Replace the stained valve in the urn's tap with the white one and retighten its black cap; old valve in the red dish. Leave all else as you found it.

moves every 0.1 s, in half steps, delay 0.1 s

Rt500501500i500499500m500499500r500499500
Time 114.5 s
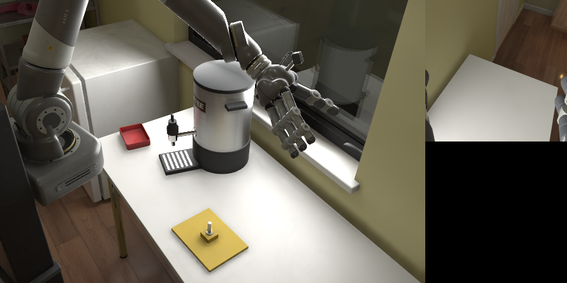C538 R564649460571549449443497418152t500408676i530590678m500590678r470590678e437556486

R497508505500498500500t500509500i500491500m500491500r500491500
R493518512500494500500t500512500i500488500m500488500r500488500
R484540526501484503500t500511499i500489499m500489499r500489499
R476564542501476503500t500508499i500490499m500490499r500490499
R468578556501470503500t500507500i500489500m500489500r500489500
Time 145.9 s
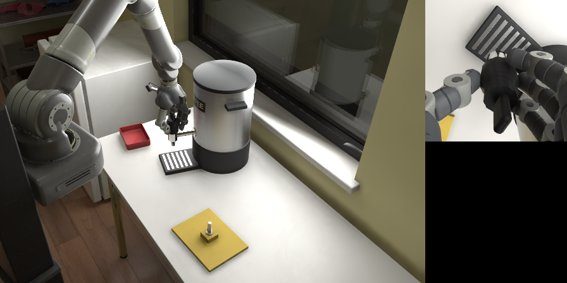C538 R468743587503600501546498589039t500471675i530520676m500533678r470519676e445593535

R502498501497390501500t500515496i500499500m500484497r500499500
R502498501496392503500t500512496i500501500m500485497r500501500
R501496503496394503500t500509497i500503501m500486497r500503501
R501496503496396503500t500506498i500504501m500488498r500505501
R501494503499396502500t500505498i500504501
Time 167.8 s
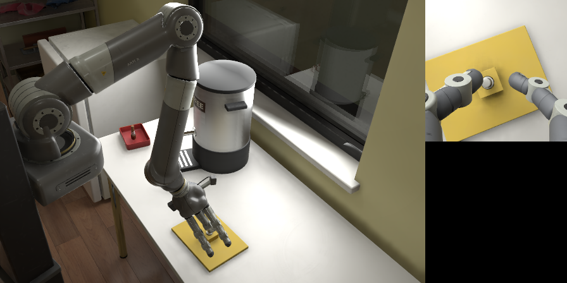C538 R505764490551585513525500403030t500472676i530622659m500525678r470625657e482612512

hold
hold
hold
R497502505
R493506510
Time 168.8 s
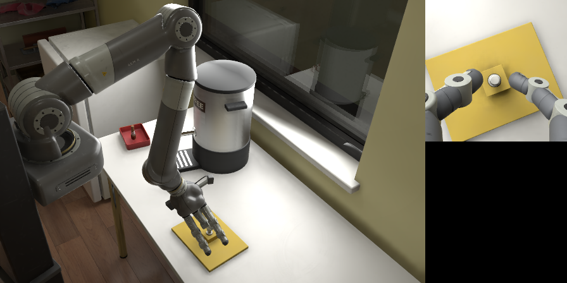C538 R504766493551585513525500403030t500472676i530622659m500525678r470625657e481614514

R500510500
R500518500t500504500i500502498m500495500
R500524500t500505500m500494500
R499526502t500505500
R498522499t500505500i500503497m500494500
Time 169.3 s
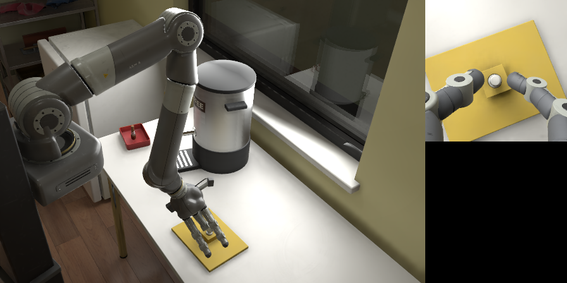C538 R504769493551585513525500403024t500475676i530622660m500522678r470625657e482617515

R500516500t500505500m500494500
Rt500505500m500494500
R500502500t500505500m500494500
Rt500505500m500494500
Rt500509496i500502498m500484493r500498501
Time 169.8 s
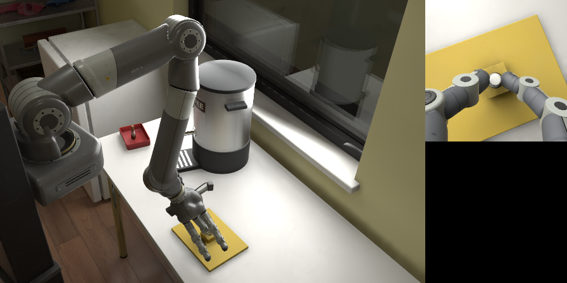C538 R504773493551585513525500403011t500481676i530621660m500515679r470625657e483621515

Rt500519491i500499501m500470483r500495504
R500500500t500527485i500495504m500459473r500493506
R500496500t500526486i500493505m500461475r500492506
R500484500t500527486i500492506m500460475r500492506
R499468502t500526487i500492505r500492506e487470502
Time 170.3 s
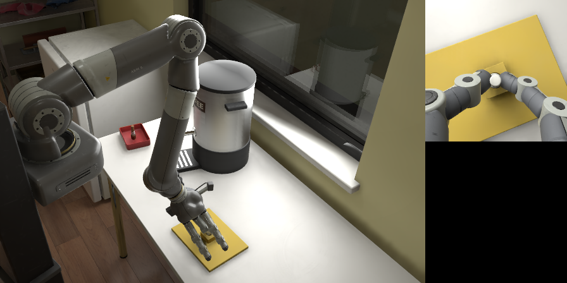C538 R504773493551585513525500403006t500483675i530615665m500513678r470618663e483621515

R496454503i500492505r500492505
R495444509i500493504r500492505
R489444526500496500500i500493504r500492505
R480448546500492500500i500493504r500492505
R470454574497488501500e434444540
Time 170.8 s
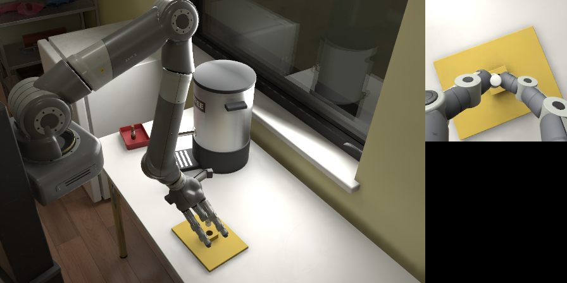C538 R502760496551585514526500403006t500484675i530604672m500512678r470605671e477607515

R460458597497484501500e417446554
R455460607499482502500i500497501e414446547
R455458607500482500500e415448537
R457458604500484500500e415450528
R457460604500484500500i500497501
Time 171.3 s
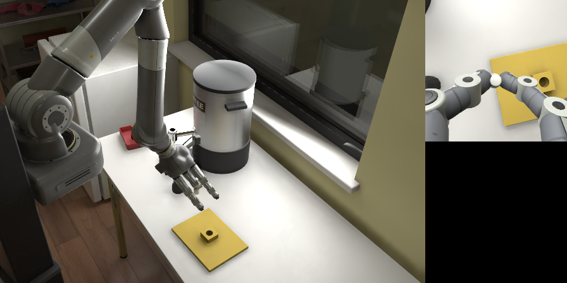C538 R492747521548585520540499408006t500484675i530597675m500512678r470599675e456591526

R456460605498482499500
R456460605498482499500
R455458607500482500500
R456458605500482500500
R457460604500482500500e419476503
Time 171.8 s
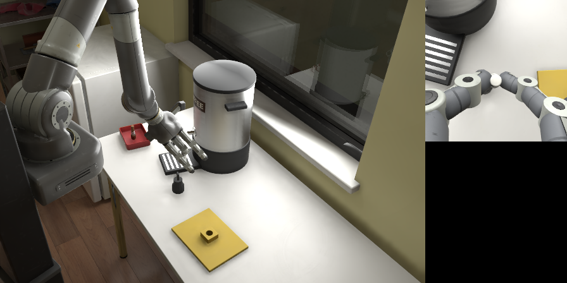C538 R479736551544585527555498416006t500484675i530595676m500512678r470599675e432579530

R457460604501484498500e421482504
R458460600501484498500e431486502
R462464589501486498500e442492503
R473474565501488498500e459496501
R484484539
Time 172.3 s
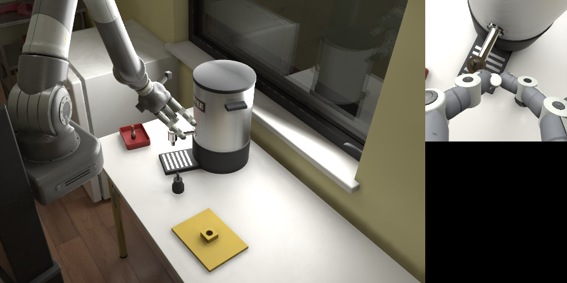C538 R467725579540585534567497426006t500484675i530595676m500512678r470599675e412574531

R495494518
R500498504500498500500
R500500500
hold
R500502500
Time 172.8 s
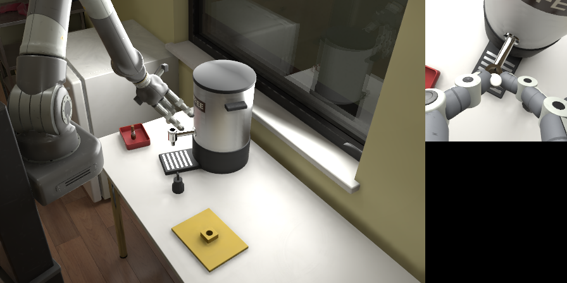C538 R464723585539585535570497428006t500484675i530595676m500512678r470599675e408574531

R507510504
R513520509
R514530512
R512534511
R506530506
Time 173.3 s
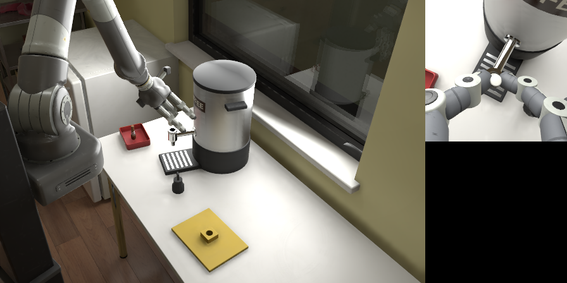C538 R467727586540585535570497428006t500484675i530595676m500512678r470599675e411578534

R501522503
R501518498
R500516500
R500518500
R500520500
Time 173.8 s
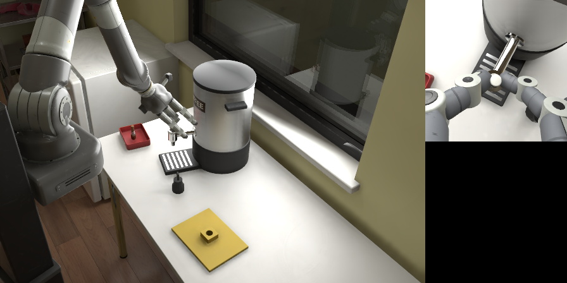C538 R467734587540585535570497428006t500484675i530595676m500512678r470599675e415583538

R500524500499500502500
R500528500
R501528498
R500528500
R500526500
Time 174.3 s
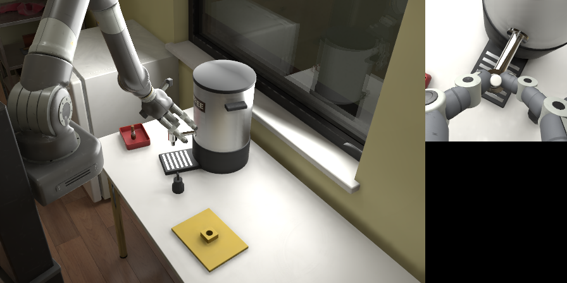C538 R468739587539585535570497428006t500484675i530595676m500513678r470599675e417587541

R501524498
hold
hold
R500512500
hold
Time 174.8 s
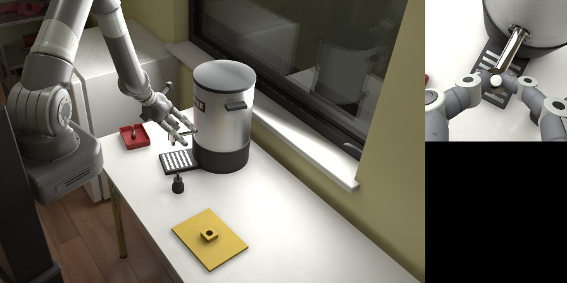C538 R467742587539585535570498428006t500484675i530595676m500513678r470599675e419589543

hold
R500514500
R500518500
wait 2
R501508498
R499502497t500520491m500468483
R501500498t500507497m500488495
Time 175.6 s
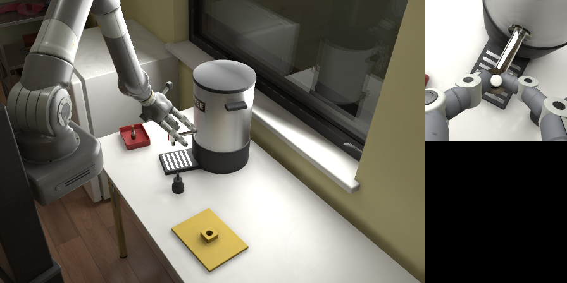C538 R467742587539585535570497428006t500484675i530595676m500513678r470599675e418589543

Rt500499500m500501500
Rt500498500m500502500
Rt500497500m500502500
hold
Rm500501500
hold
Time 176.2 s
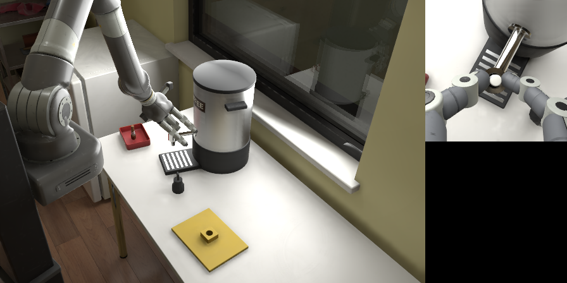C538 R468742587539585535570497428013t500480675i530595676m500516678r470599675e419589542

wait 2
Rt500497501m500504501
Rt500480507i500499501m500521506r500497501
Rt500453508i500497501m500544507r500494502
Rt500436501i500496502m500550503r500493503
Rt500446494m500544496r500495502
Rt500465492m500535493
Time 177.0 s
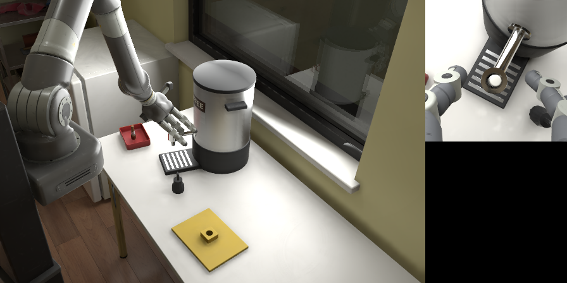C538 R468742587539585535570497428091t500441684i530592677m500555686r470594677e419589542

Rt500484494m500522494
Rr500499500
Rt500498499
R500494500498496499500t500507499i500491500m500493499r500491500
R500480500491490500500t500512500i500488500m500489500r500488500
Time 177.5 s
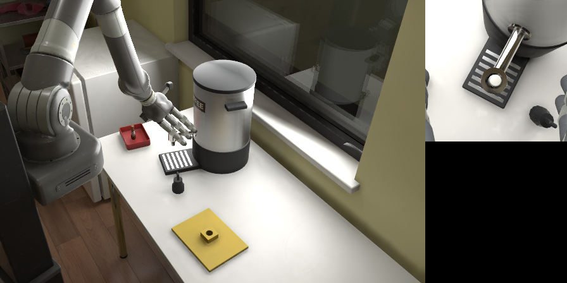C538 R468742587539585535570497428152t500408676i530591678m500590678r470590678e419589542

R497472496484480501500i500489499m500489499r500489499
R493474487478470500500t500509499i500490499m500489499r500489499
R486496475473460499500t500507500i500489500m500489500r500489500
R483530459470454502500t500507499i500488500m500488500r500487500
R489552444468446506500t500507499i500488500m500487500r500487500
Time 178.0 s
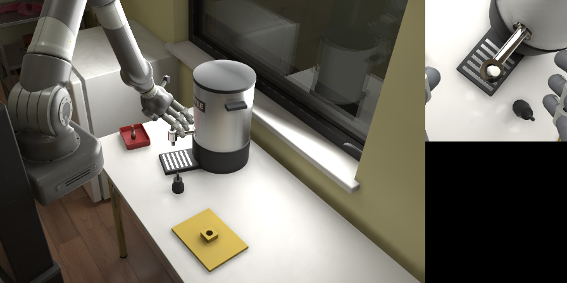C538 R465738584532590529585486448126t500422676i530572678m500572678r470572678e417584538

R506562433467438507500t500507499i500488500m500488500r500488500
R521562425468436510500t500508500i500488500m500488500r500488500
R529558427471438512500t500509500i500488500m500488500r500487500
R535556430475440514500t500510500i500488500m500488500r500488500
R537552434478442516500t500511500i500488500m500488500r500488500
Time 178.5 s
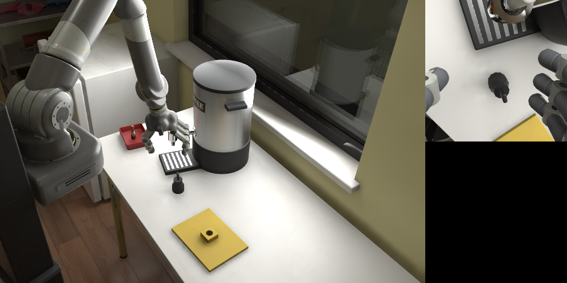C538 R467754566514598512598485509098t500433676i530554678m500553678r470553678e440591536

R536546440481448515500t500511500i500495500m500495500r500495500
R525532457488462510500t500511500i500495500m500495500r500495500
R513518475494478506500t500511500i500496500m500497500
R506508489498490504500t500512500m500497500
R502502496499498502500t500503500m500497500r500497500
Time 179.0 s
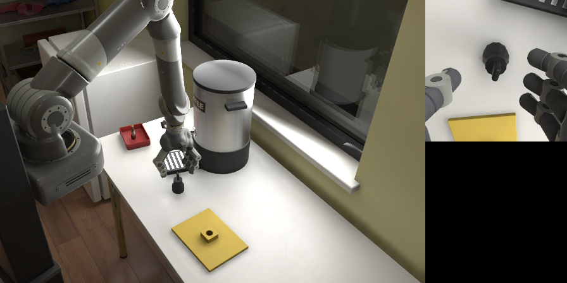C538 R475765552501600501587499550071t500448676i530543678m500542678r470542678e462600527

Rt500512498i500492499m500492499r500493499
Rt500502500i500499500m500499500r500499500
R498504499t500511498i500495499m500496499r500496499
R498516499t500501500i500500501m500500501r500500501
R496530500t500508499i500496500m500496500r500496500
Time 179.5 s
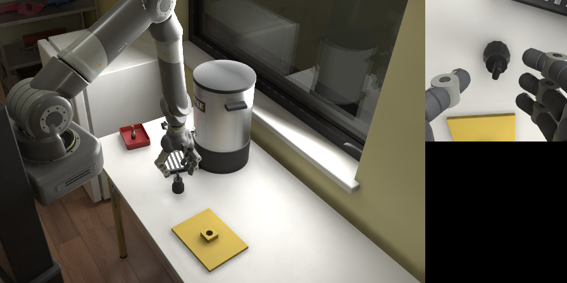C538 R475765551500600500586500551056t500458675i530538678m500538678r470537678e464601527

R496546500t500499501i500502500m500501500r500502500
R497560501i500502500m500502500r500502500
R500562500
R500552500t500504500i500495500m500495500r500495500
R500538500t500511500i500488500m500488500r500489500
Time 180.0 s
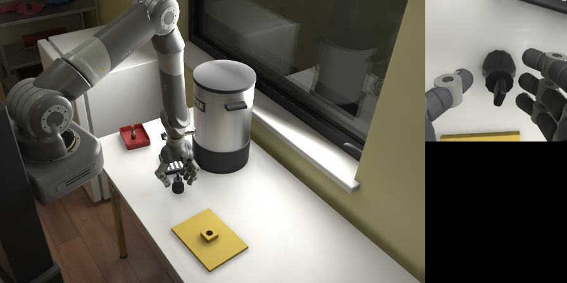C538 R474779551499600500586500550054t500460676i530538678m500538678r470538678e465613532

R500524500t500512500r500489500
R500510500t500504500i500498500m500499500r500499500
Rt500512497i500497499m500495499r500497499
Rt500522492i500492497m500489497r500492497
Rt500525490i500488496m500484495r500488496
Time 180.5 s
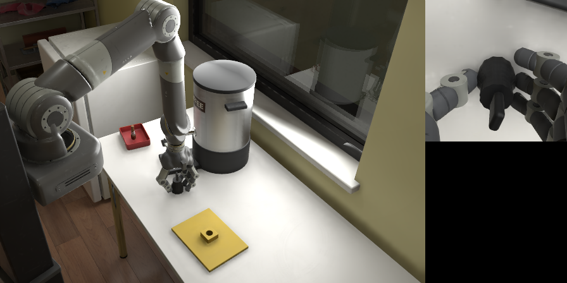C538 R474784551500600500586500550040t500468676i530528678m500531678r470529678e465618534

R500500500498496499500t500522491i500491497m500482495
R500488500496486495500t500521492i500492498m500475493r500492498
R498470504492472494500t500519494m500472493
R492442507490446493500t500520493m500470492
R483418511489424494500i500496499r500496499e459426496
